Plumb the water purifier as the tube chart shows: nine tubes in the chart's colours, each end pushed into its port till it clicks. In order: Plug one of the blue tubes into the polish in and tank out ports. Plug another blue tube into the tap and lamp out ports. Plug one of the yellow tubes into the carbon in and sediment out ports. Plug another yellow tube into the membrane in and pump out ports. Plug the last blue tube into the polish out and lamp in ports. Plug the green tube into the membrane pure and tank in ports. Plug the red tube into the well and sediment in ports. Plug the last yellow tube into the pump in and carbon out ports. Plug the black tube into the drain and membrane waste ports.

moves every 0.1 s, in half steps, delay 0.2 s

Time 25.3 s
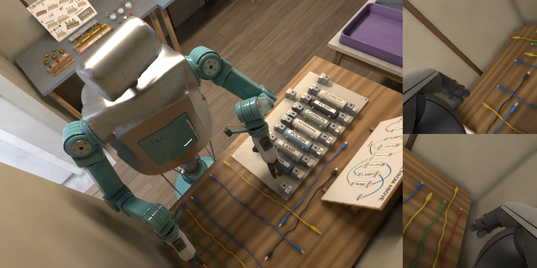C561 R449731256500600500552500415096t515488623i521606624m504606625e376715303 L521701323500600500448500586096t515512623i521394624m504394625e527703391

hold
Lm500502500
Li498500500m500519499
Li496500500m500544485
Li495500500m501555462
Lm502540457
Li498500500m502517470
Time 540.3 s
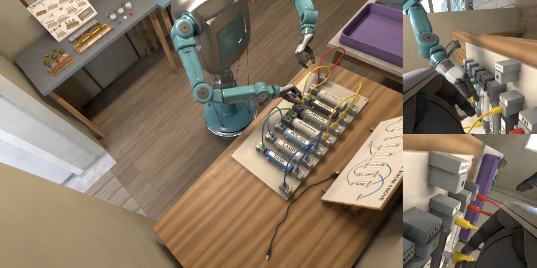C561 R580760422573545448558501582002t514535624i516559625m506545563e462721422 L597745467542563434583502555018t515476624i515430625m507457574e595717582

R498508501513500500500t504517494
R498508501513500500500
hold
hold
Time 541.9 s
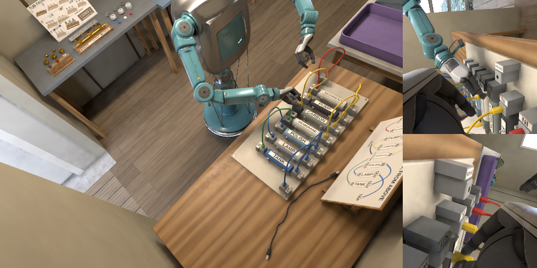C561 R579764423572550451558497582002t514535624i516559625m506545563e463719421 L597745467542563434583502555018t515476624i515430625m507457574e595717581

R497516497
hold
hold
hold
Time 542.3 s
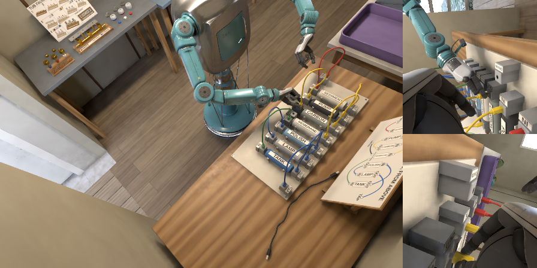C561 R579766422572550451557497582002t514535624i516559625m506545563e463719421 L597745467542563434583502555018t515476624i515430625m507457574e595717581

hold
Rt505516494i503485494
R497506497t502508498i501493498
R499504498t500499500i500499500
R500502500i500501500
R500496500501500502500t500498500i500501500
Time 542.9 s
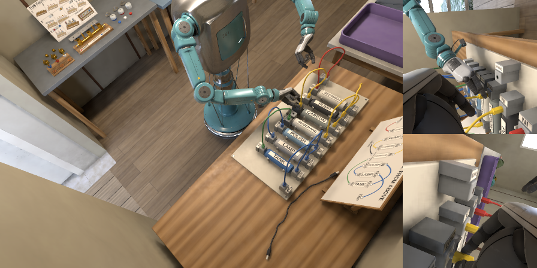C561 R579766422572550451558497582002t514535624i516560625m506545563e463719421 L597745467542563434583502555018t515476624i515430625m507457574e595717581

R504484499505498509500t500498500i500502500
R508474497508498516500t500497500i499503500
R505472496509498520500t500497500
R504476499509498520500m500500502e522456484
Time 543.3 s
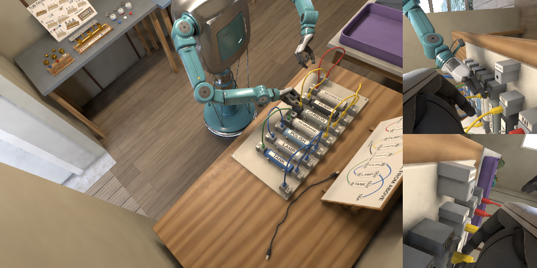C561 R579765422570553453557498582006t514532624i516562626m506545563e464717420 L597745467542563434583502555018t515476624i515430625m507457574e595717581

R502484499506498513500t501499500m500498504e515474493
Rm500499507
R500500500m500500504
Rm500500503
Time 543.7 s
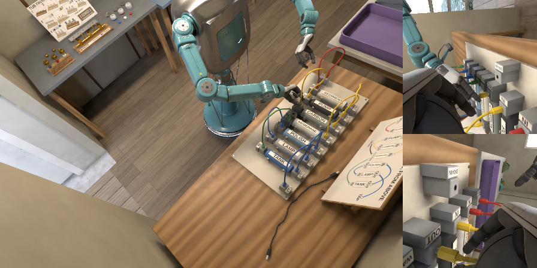C561 R580760422564563456556500583010t514529624i515564626m506545564e469708416 L597745467542563434583502555018t515476624i515430625m507457574e595717582

Rt501503500i501496500m500500506
Rt500505500i501493500
Ri501493500
Rt500504500i501493500
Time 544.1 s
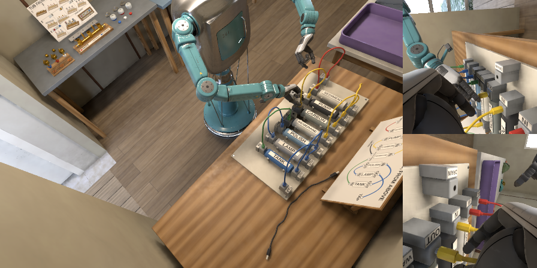C561 R580760422563564457556500583009t515530624i515564626m507543571e469708416 L597745467542563434583502555018t515476624i515430625m507457574e595717581

Rt500504500i501493500
Rt500504500i501493499
Rt500501500i500497499
Rt501505499i501492498m500500499
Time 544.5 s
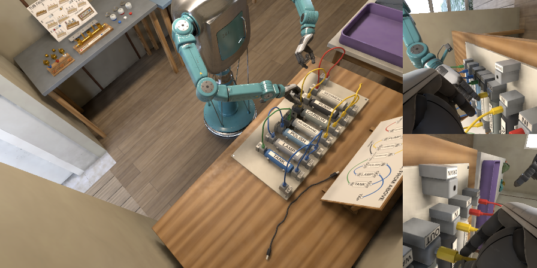C561 R580760422564564457556500583000t515535624i516556626m507544575e469708416 L597745467542563434583502555018t515476624i515430625m507457574e595717581

Rt501510497i502488496m500500497
Rt501511497i502487496
Ri502487495m500500497
Rt501512496m500500497
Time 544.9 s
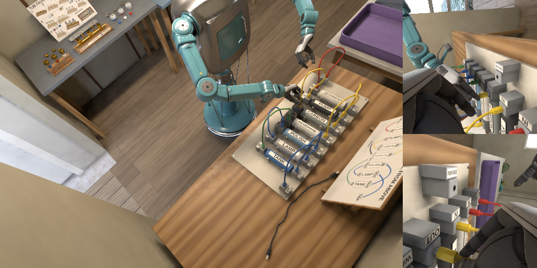C561 R580760422564564457556500583000t515535625i516554626m507544573e469708416 L597745467542563434583502555018t515476624i515430625m507457574e595717581

Ri502487495m500500497
R499504498m500500497
R499508498t501512496m500500497
R497514497m500500497
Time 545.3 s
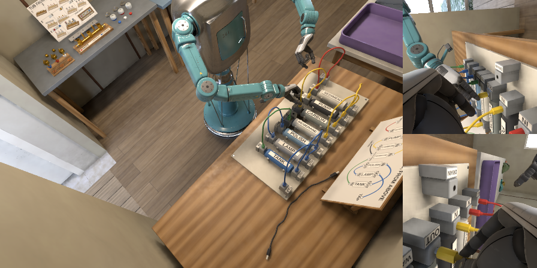C561 R580760422564564457556500583000t515536624i516553626m507544569e469708416 L597745467542563434583502555018t515476624i515430625m507457574e595717581

R496520495m500500497
R494526494
R492532494m500501497
R490534495
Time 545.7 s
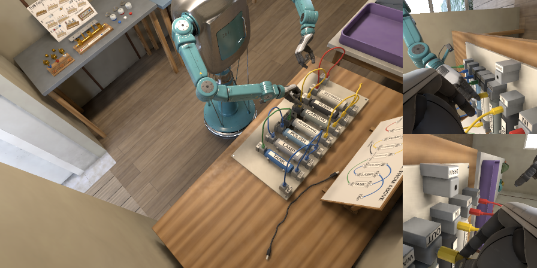C561 R580761422564563457556499583000t514536624i516554626m507544566e469708417 L597745468542563434583502555018t515476624i515430625m507457574e595717582

R490536495
R490536495
R491532492
hold
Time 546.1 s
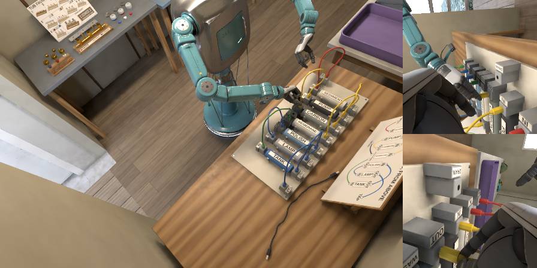C561 R579762422565563457556499583000t512538624i516555626m507545563e468709417 L597745468542563434583502555018t515476624i515430625m507457574e595717582

R491530492500502506500
hold
hold
R492528494 L501490497500498500500
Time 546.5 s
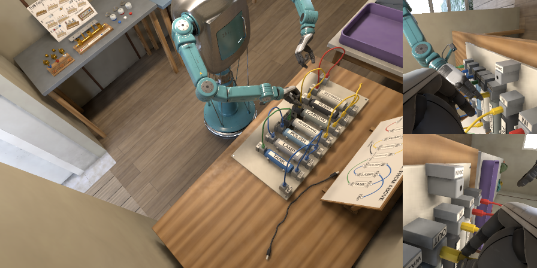C561 R579763422565562457556498583000t512538624i516556627m507545563e468709417 L597745468542563434583502555018t515476624i515430625m507457574e595717582

R492526494t504504499i502491497m500500502 L504476499503496501500
R492520496499500504500t503494500i500504499m500500504 L504456501503494501500
R495514497t503487501i499515500m500497508 L504436501503494501500
R493504504501500502500t502486501i499513499m500499509 L505418503505492503500
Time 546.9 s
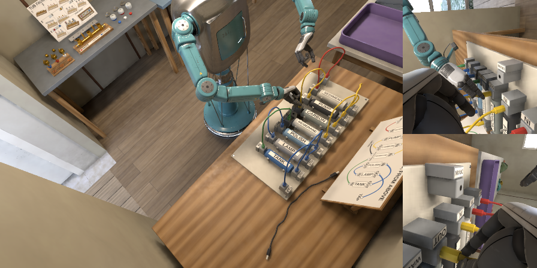C561 R579763422565563457556498583000t512538624i516556627m507545563e468709417 L597743468543563435583502556018t515476624i515430625m507457574e595716581

R491492509t501491500i500510498 L504406505506488504500
R480476517499500498500i500503499 L506404511505488503500
R466472524499500498500t500499500i500500499 L511410520505490503500
R454464526i500499500 L519420532506490504500
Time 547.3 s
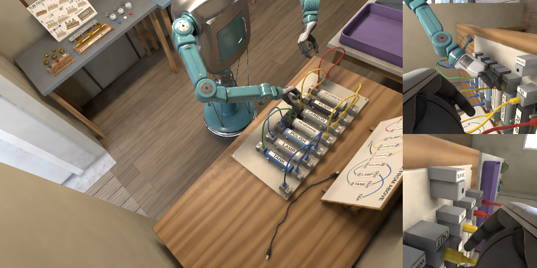C561 R578763422565563457556499583017t515525624i515570625m507543573e467710417 L598726469546566440579501562018t515476624i515430625m507457574e599710580

R446456528 L527430544505488503500
R444448523502502499500i500499501 L529446549505490503500
R446444516503504497500 L527460548505492503500
R458444506507510496500 L522474535503494501500
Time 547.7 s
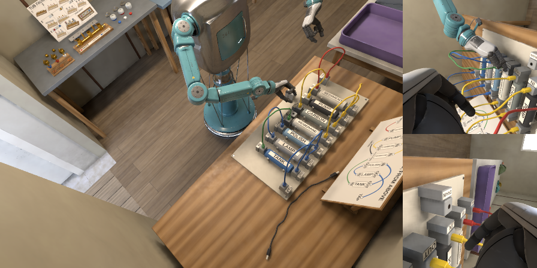C561 R569755428565562457556499583018t515524624i515570625m507544574e456711415 L602708476549569447573500568018t515476624i515430625m507457574e602701581

R472444499511516494500 L516484522
R487446498515522493500 L508494510
R496452501518528492500
R499452503520532489500
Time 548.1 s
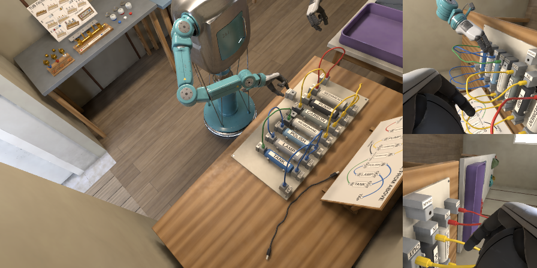C561 R559743429564563455562493578018t515524624i515570626m507544574e445711414 L606702484551570450570500571018t515476624i515430625m507457574e602696588

R498452501520532489500
R500452500518532490500 L500500500
R501452502518532490500
R499452503520532489500
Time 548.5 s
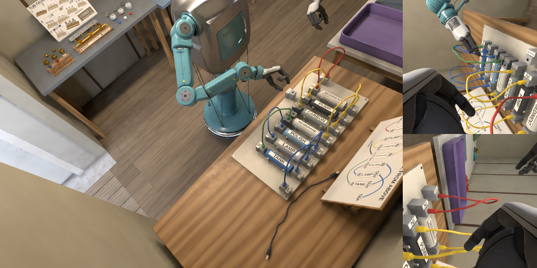C561 R558732430558565451576478561018t515524624i515569626m507544574e445717418 L607702484551570450570500571018t515476624i515430625m507457574e602696588

R498452501520532489500
R500452500518530490500
R500450500518530490500
R498452501518532490500
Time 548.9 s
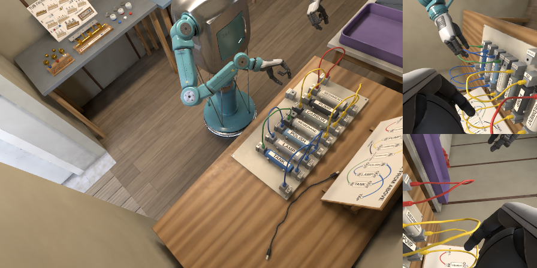C561 R558722430551569448586465537018t515524624i515569626m507544574e450722421 L607702484551570450570500571018t515476624i515430625m507457574e602696588

R494454502518532490500
R487456504518532490500
R480460504518530490500
R474464504518530490500
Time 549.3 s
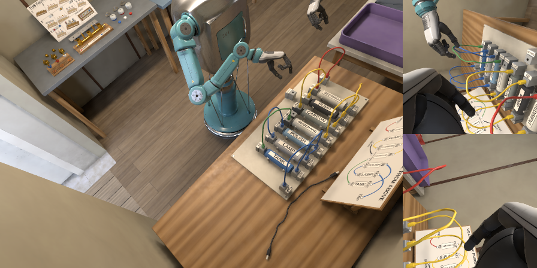C561 R557711430544572447588455511018t515524624i515569626m507544574e459725425 L607702484551570450570500571018t515476624i515430625m507457574e602696588

R472468503518530490500e537498511
R472470505518528492500e536496507
R476474504515524493500
R482482504509518495500
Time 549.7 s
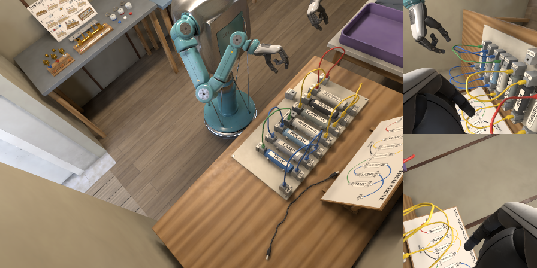C561 R551704431538577448584448485018t515524624i515569626m507544574e467726428 L607702484551570450570500571018t515476624i515430625m507457574e602696588

R488488502506512498500
hold
hold
R500500500500500500500
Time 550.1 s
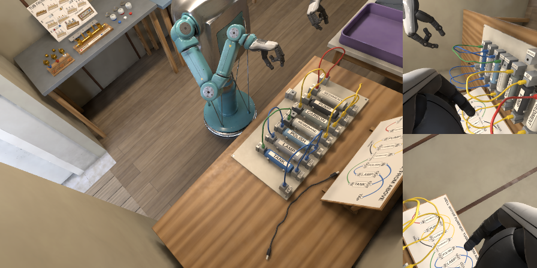C561 R547700431534579449579447470018t515524624i515569626m507544574e473725430 L607702484551570450570500571018t515476624i515430625m507457574e602696588

hold
B500499500
B502496500
B505490501
B509483502
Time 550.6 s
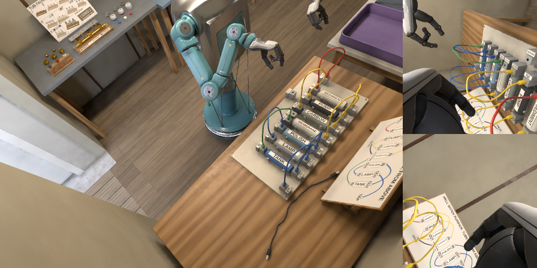C561 R547699431533580450579447468018t515524624i515569626m507544574e473725430 L607702484551570450570500571018t515476624i515430625m507457574e602696588

B513476502
B517470502
B520464503
B522458504
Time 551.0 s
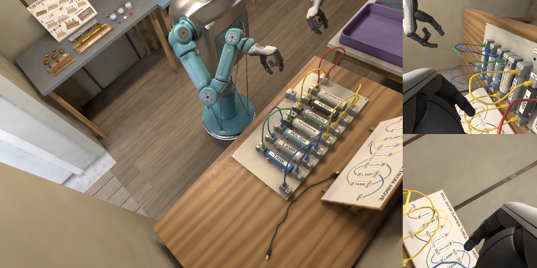C561 R545699424534580450579447469018t515524624i515569626m507544574e471725422 L605702477551570450570500571018t515476624i515430625m507457574e599696581

B524453505
B527450505
B529447505
B530443505
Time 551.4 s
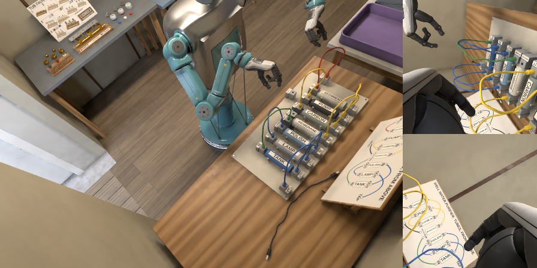C561 R540699405534580450579447470018t515524624i515569626m507544574e467725402 L599702459551570451569500572018t515476624i515430625m507457574e593696562

B532441506
B533440506
B532440506
B532440506
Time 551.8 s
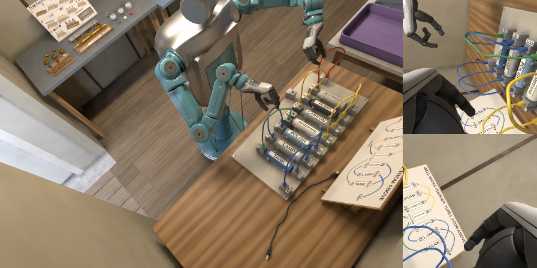C561 R534699378535580451580447471018t515524624i515569626m507544574e461725374 L592702433552570452568500573018t515476624i515430625m507457574e584696537

B532441506
B531443505
B529446505
B527449505
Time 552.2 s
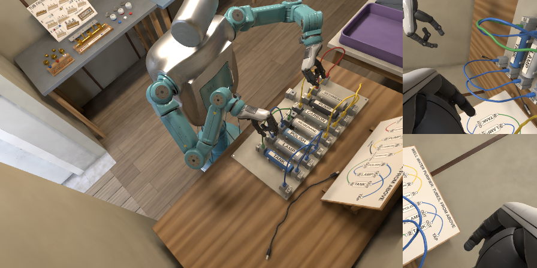C561 R527699346536580452580447472018t515524624i515569626m507544574e455725344 L585702402553570453566500575018t515476624i515430625m507457574e575696509

B524454504
B522459504
B520464504
B517469503
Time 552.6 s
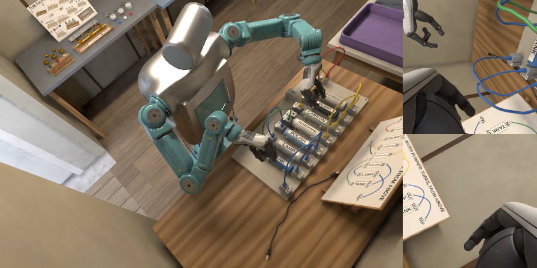C561 R523699323537580452581447474018t515524624i515569626m507544574e450725319 L579702380554570454565500576018t515476624i515430625m507457574e568696485

B513475502
B509482501
B505489501
R501500504
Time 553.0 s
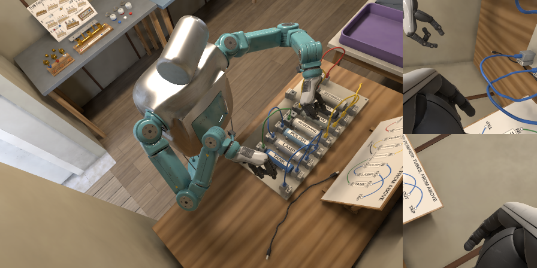C561 R521699309537580453581447474018t515524624i515569626m507544574e448725303 L576702366554570454565500576018t515476624i515430625m507457574e564696471

hold
hold
hold
hold
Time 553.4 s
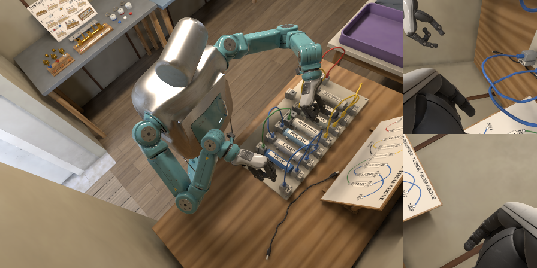C561 R520699308537580452581447474018t515524624i515569626m507544574e447725300 L576702365554570454565500576018t515476624i515430625m507457574e563696468

hold
hold
R499506492503500501500
R497514480503500503500
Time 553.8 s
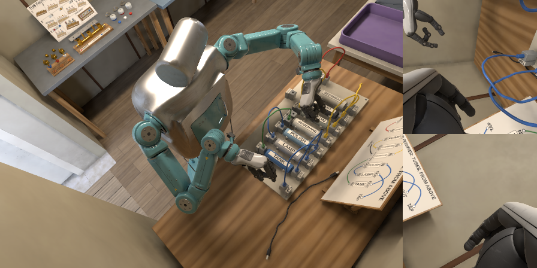C561 R520699308537580452581447474018t515524624i515569626m507544574e447725300 L576702365554570454565500576018t515476624i515430625m507457574e563696468

R496526461506500506500
R495536447511500507500
R494546432513500508500
R493552422515500512500
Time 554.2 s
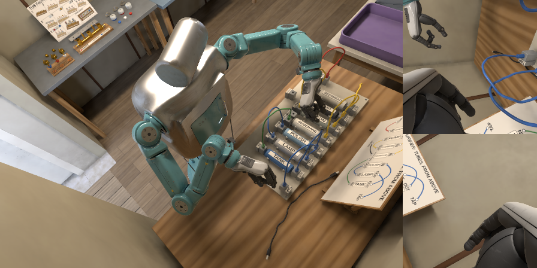C561 R520703302535583456582451472018t515524624i515569626m507544574e443726299 L576702365554570454565500576018t515476624i515430625m507457574e563696468

R492554418515500512500
R492554418515500512500
R492556420515500512500
R492554420515500512500
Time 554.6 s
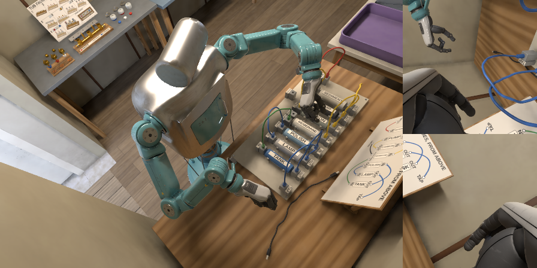C561 R518715286527590465586461468018t515524624i515569626m507544574e432728296 L576702365554570454565500576018t515476624i515430625m507457574e563696468

R492554420515500512500
R492556420516500509500
R492558427516500509500
R494564437515500512500
